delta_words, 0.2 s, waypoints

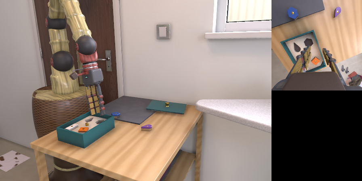R -175 321 866, 12 99 -10, 68 -15 -72, 47. Camera 436, -1 27 96, 100 3 0

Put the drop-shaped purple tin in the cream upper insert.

R right 58 down 5 away 14 tipnear 2 cw 8 tipright 6
